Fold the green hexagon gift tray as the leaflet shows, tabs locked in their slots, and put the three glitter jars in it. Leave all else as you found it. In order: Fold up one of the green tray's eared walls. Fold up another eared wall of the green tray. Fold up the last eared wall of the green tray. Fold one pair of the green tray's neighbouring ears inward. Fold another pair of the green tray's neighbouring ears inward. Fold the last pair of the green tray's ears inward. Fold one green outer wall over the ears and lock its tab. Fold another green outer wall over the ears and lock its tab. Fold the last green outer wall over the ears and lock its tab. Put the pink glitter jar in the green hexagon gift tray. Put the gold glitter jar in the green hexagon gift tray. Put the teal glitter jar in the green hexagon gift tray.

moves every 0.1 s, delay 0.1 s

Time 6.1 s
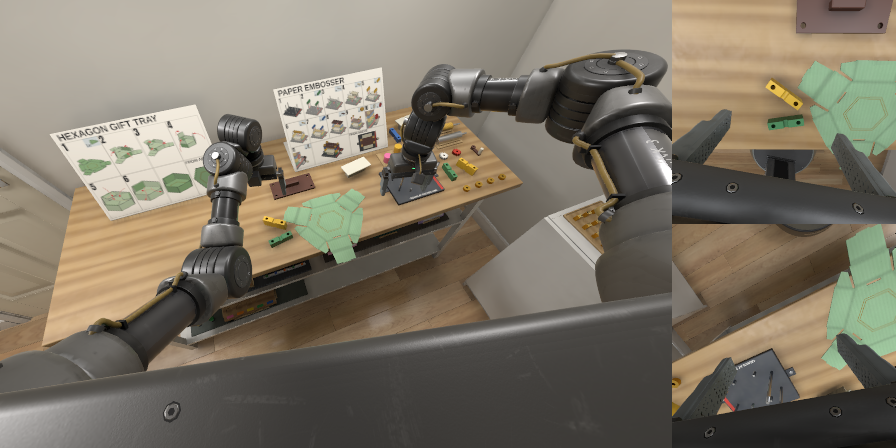C558 R551645367500600500401500486110e596553334 L448649366500600500599500514110e446616292

hold
L500499500
L500498502501500502500
L499494505503501504500
L498491508505502507500
L499487511508502509500
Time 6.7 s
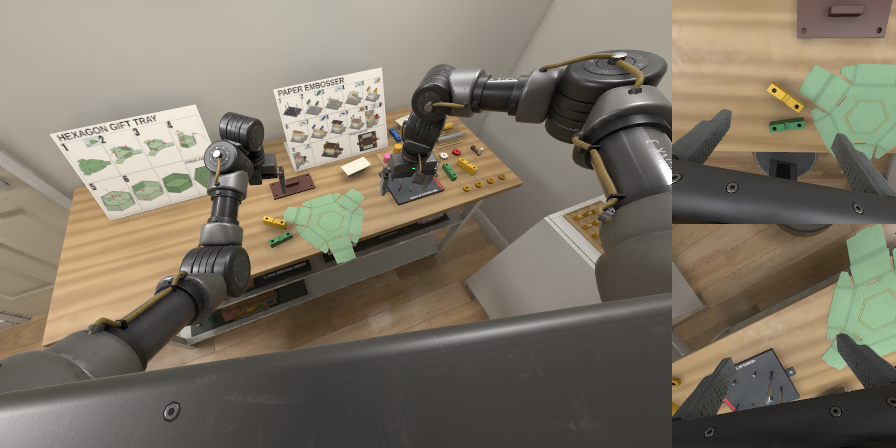C558 R551645367500600500401500486110e595554334 L448646368495600504599505513110e444616293

L500484513510503512500e493497504
L501481514512504514500e492496505
L504479517515505515500e489494506
L509475521518506514500e486492507
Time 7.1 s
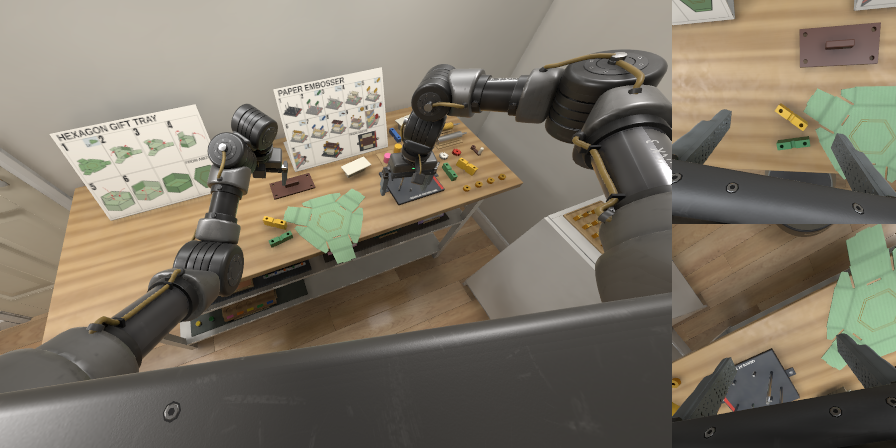C558 R551645367500600500401500486110e595553334 L448639374476595521597522510110e440614295

L517470526521508512500e484489510
L525468529523511508500e482486513
L535465530525515505500e481482515
L543467526525518501500e478478516
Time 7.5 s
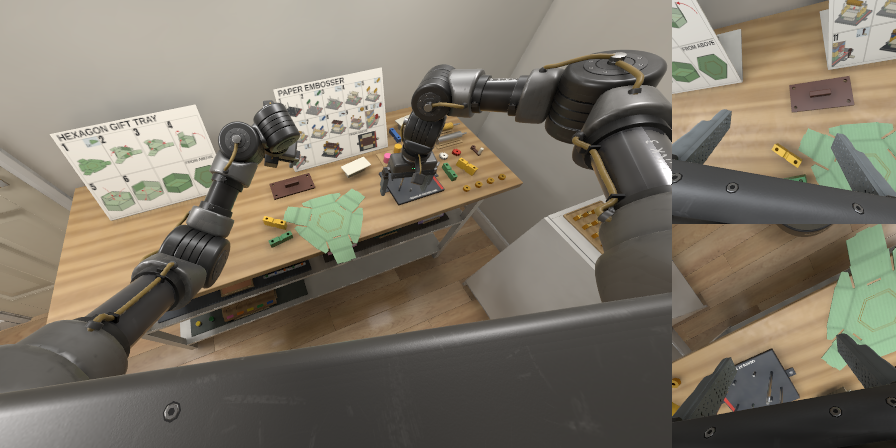C558 R551645367500600500401500486110e595554334 L458626385470579554594533505110e433608300

L548472520521520497500e477474518
L551478513517523494500e476468518
L550486504511524491500e474463519
L543497494503524490500e473460518
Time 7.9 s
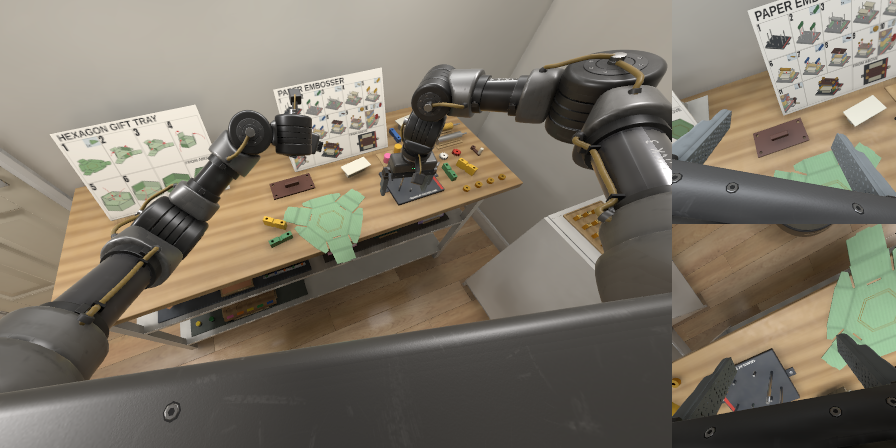C558 R551645367500600500401500486110e595554334 L478617391495563578595528484110e423596307

L530508485495522491500e473458515
L515518476489519493500e472457512
L498527469483514496500e473456510
L482532465479509498500e475457507
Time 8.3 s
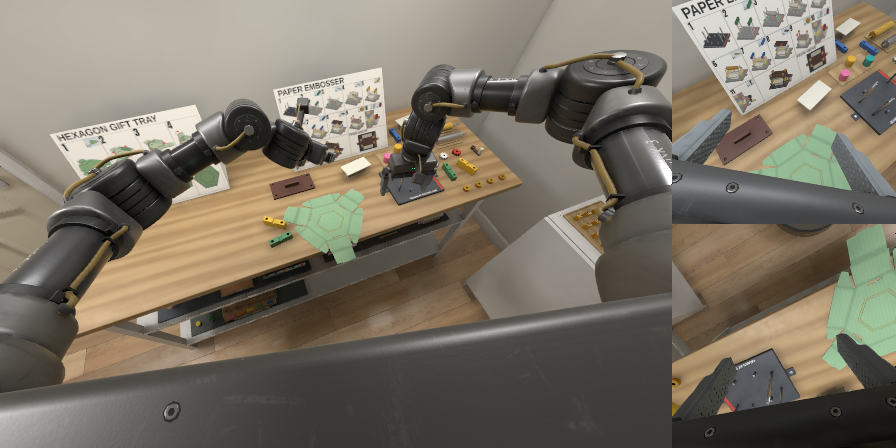C558 R551645367500600500401500486110e595554334 L486624382520571567589516457110e412579313

L467532462476503500500e476458504
L456530460474498502500e476461501
L448525459473494504500e480461500
L445520459474492505500e482466498
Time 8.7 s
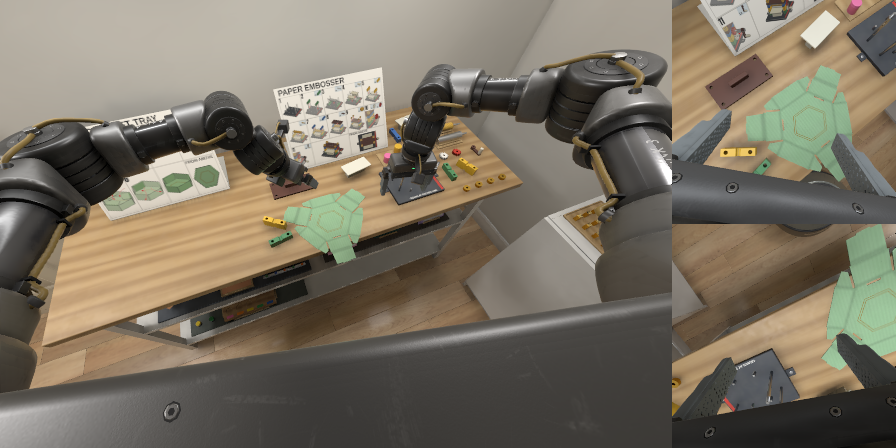C558 R551645367500600500401500486110e596554334 L469637366517590539590502455110e403563313

L444513461477489506500e484468497
L447508463479488506500e484472495
L454504467482488506500e489476497
L461501472485488505500e490481497
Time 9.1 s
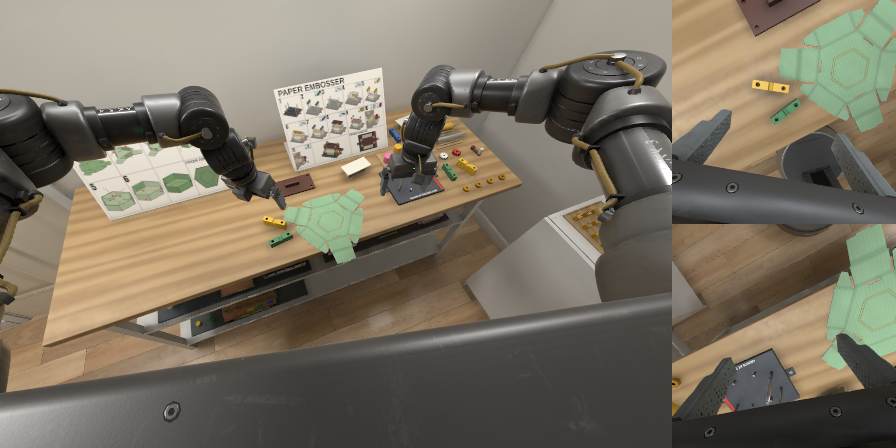C558 R551645367500600500401500486110e596554334 L447641351505599513596499471110e396552311

L470499478488490504500e492486497
L479498484491493503500e495489498
L488499490495496502500e497493499
L496499496
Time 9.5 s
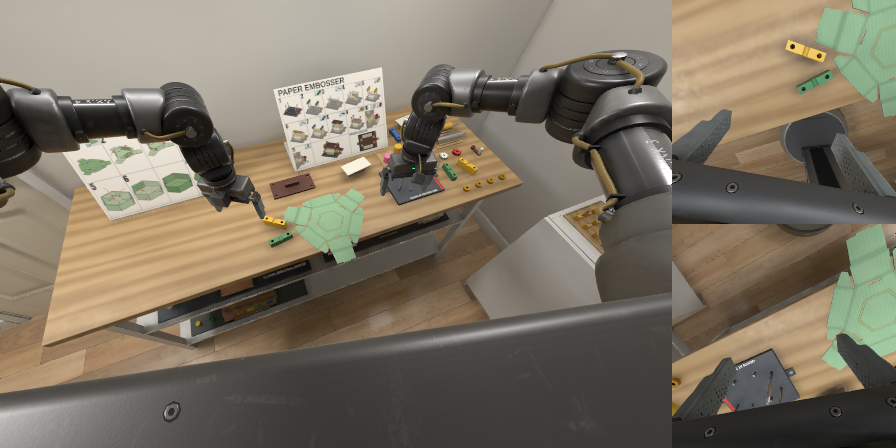C558 R551645367500600500401500486110e596553334 L437641344500600501598500482110e393547310

L500499499499500500500
hold
hold
R506500495500493500500
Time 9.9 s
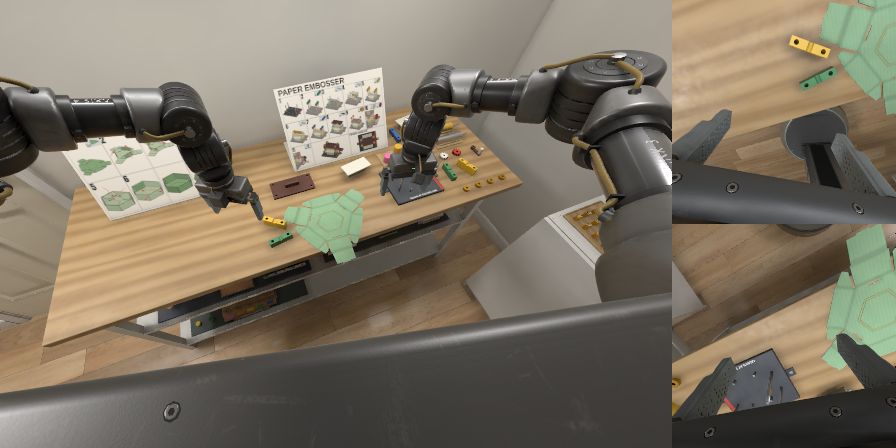C558 R551645367500600500401500486110e595554334 L437641343500600500598500482110e393547310

R513500490500486500500
R517500487500483500500
R516500487500483500500
R516500488500482500500
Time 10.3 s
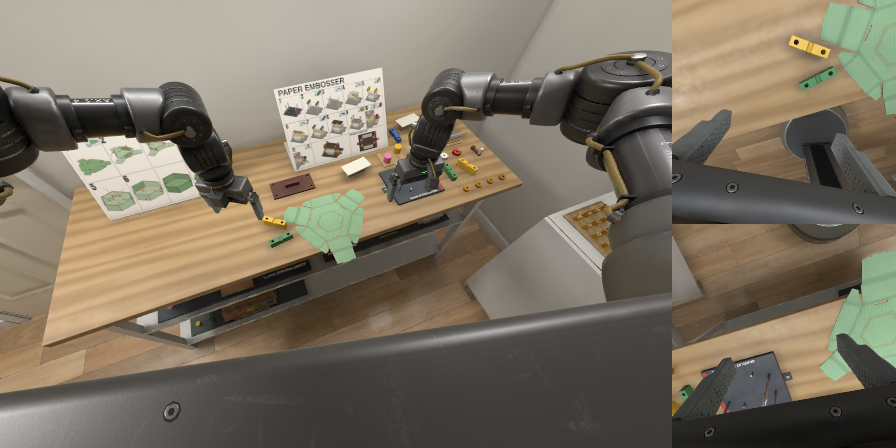C558 R556646363500600500406500465110e602553332 L437641343500600500598500482110e393547310

R515500488500482500500
R515501487500482500500
R515501486500483500500
R515502486500483500500 L500500500
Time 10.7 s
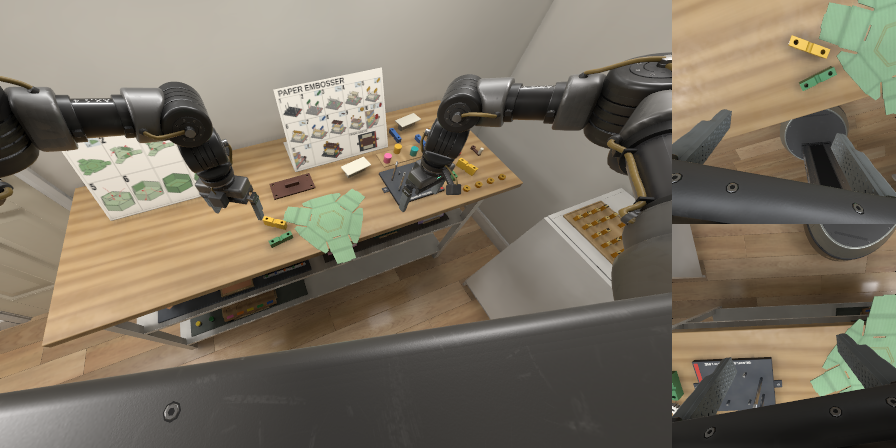C558 R563646357500600500418500442110e610552328 L437641343500600500598500482110e393547310

R514502487500483500500e513496494
R513505487500483500500
R511506488500484500500
R507505492499490500500
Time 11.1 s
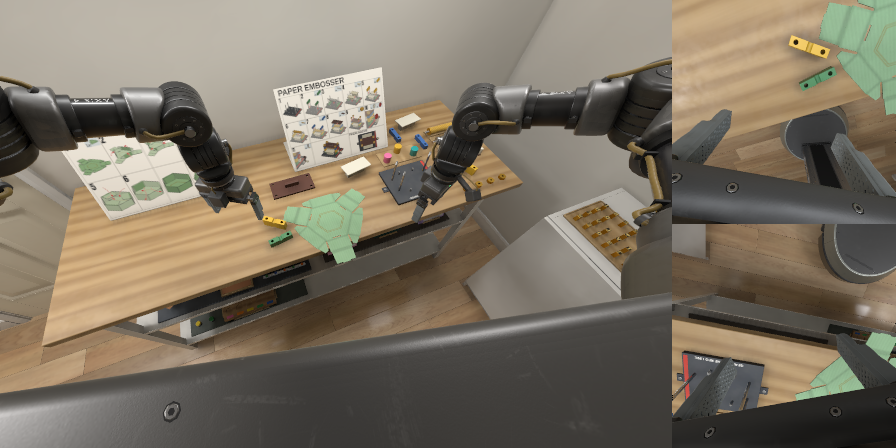C558 R568647352500600501434500425110e615551325 L437641343500600500598500482110e393547310

hold
R500500500500499500500
hold
hold
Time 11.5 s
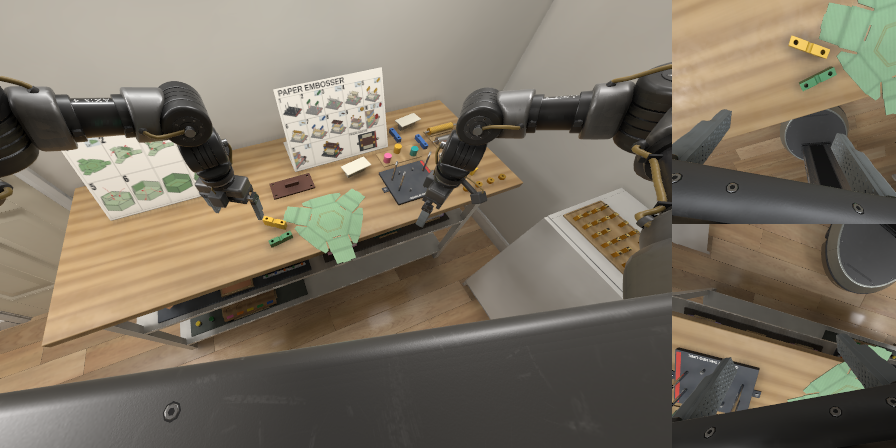C558 R569648352500600500438500422110e616551325 L437641343500600500598500482110e393547310

B504500500
B515500500
B529500500
B542500500
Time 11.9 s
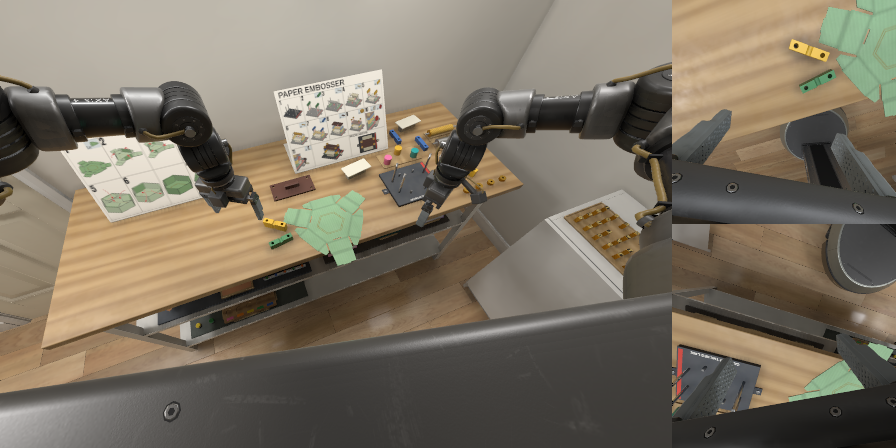C558 R568647353500600501437501422110e615552328 L437640344500600501598500482110e393547313

B551500500
B554500500
B549500500
B540500501
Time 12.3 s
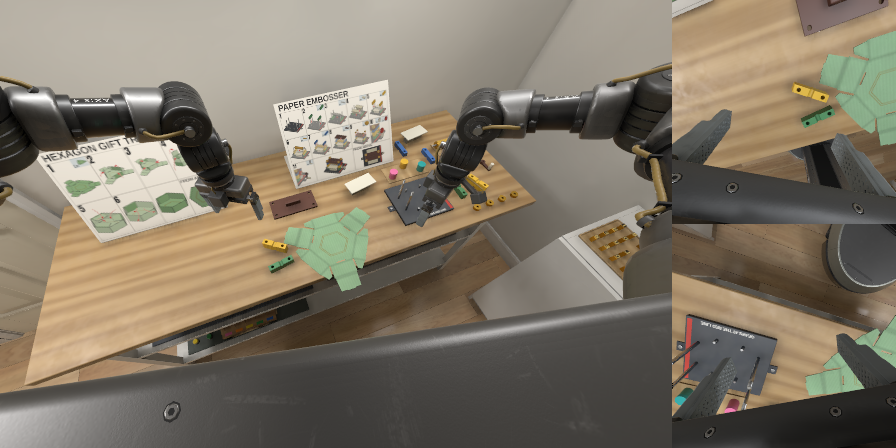C558 R569649351500600500437500422110e616551323 L437641343500600499598500482110e394547308

B528500501
hold
hold
hold
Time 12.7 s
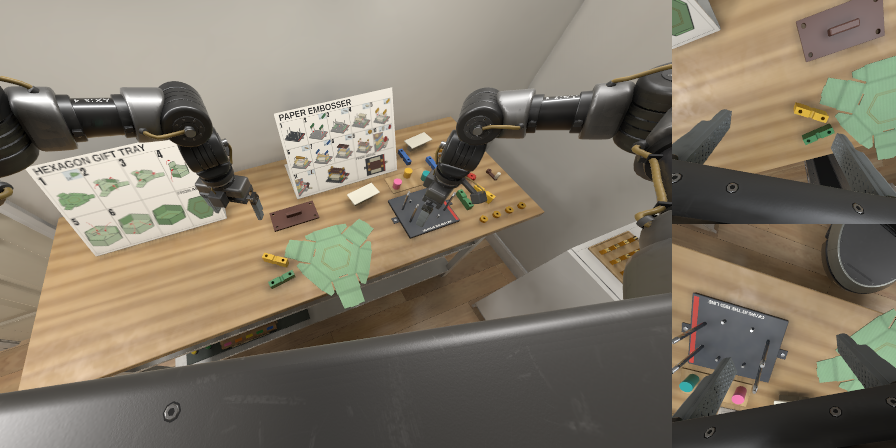C558 R569648351500600500437500422110e616551324 L437641343500600499598500482110e393547309

hold
hold
hold
hold
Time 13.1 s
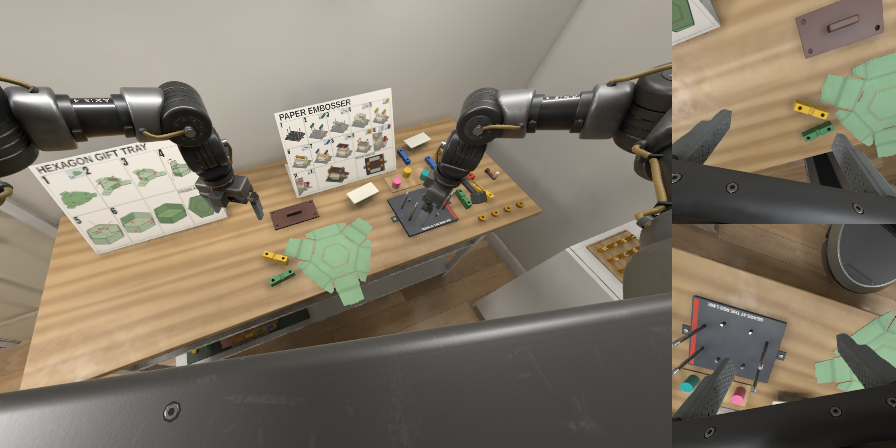C558 R569648352500600500437500422110e616551325 L437641343500600500598500482110e393547310

hold
hold
hold
R500505500e500505500 L500505500e500505500
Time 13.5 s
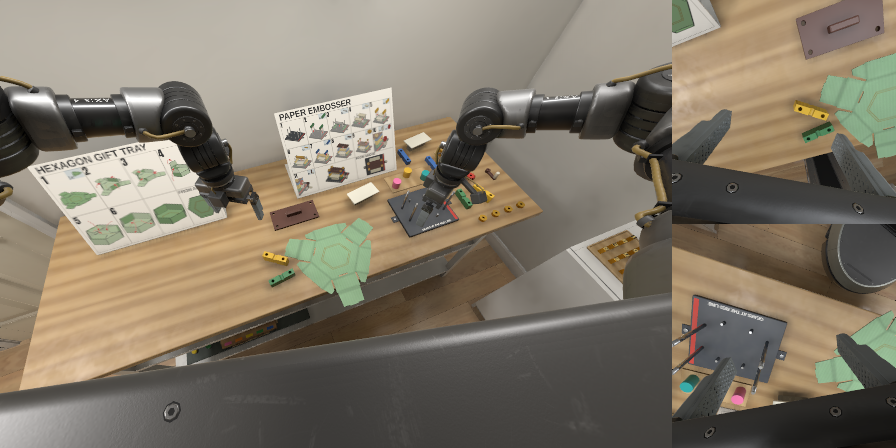C558 R569648352500600500437500422110e615551325 L437641344500600500598500482110e393547311

R500513501e500512500 L500513501e500512500
R500521501e500521500 L500521501e500521500
R500526500e500526500 L500526500e500526500
R500528500e499526500 L500528500e500527500
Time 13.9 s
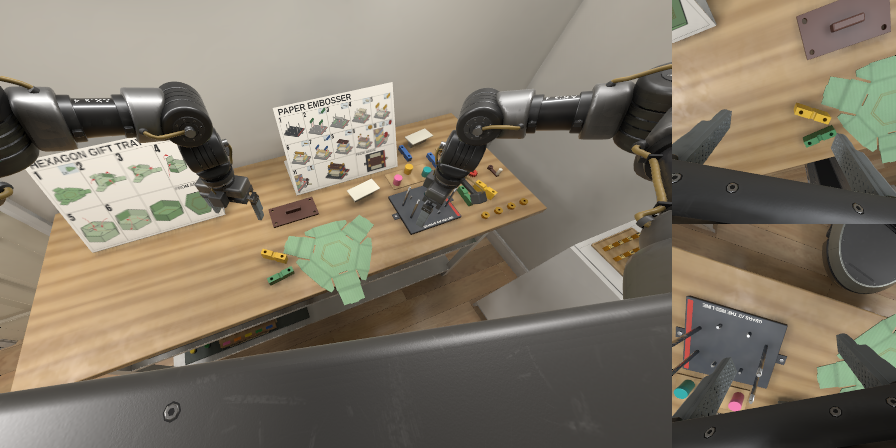C558 R569649352500600500437500422110e615552325 L437641343500600500598500482110e393547310

R500527499e500525500 L500527499e500525500
R500524500e500524500 L500524500e500524500
R500522500e500523500 L500522500e500523500
R500519500e500520500 L500519500e500520500
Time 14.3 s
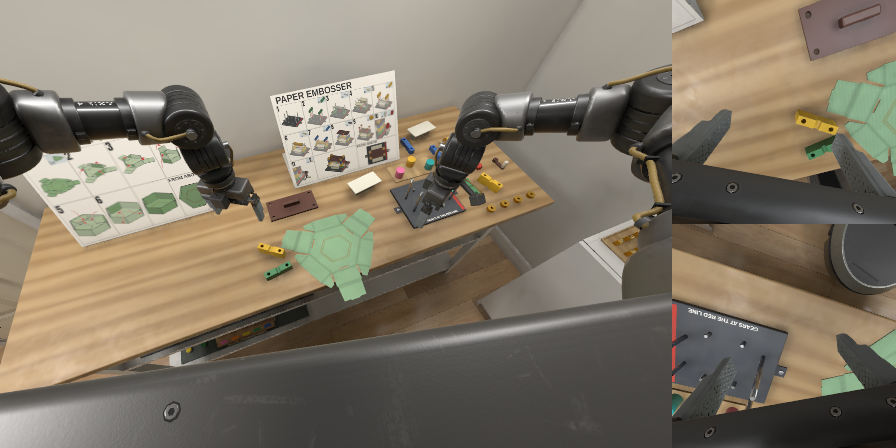C558 R569650352500600500437500422110e615552325 L437642344500600500598500482110e393548310

R500512500e501515500 L500513500e499514500
hold
R500500499
hold
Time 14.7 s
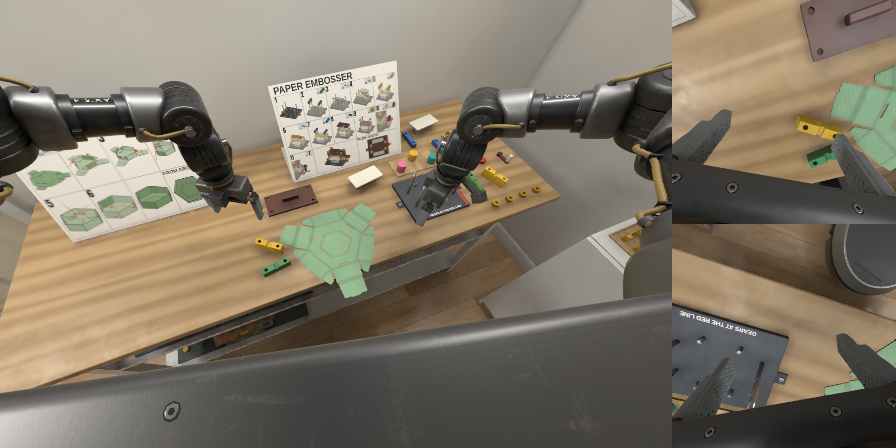C558 R569648352500600500437500422110e616551325 L437640344500600500598500482110e393546310

R500501499
hold
R498500502500499500460 L502500500500500500460
R482497510500493500460 L516497501504504499460
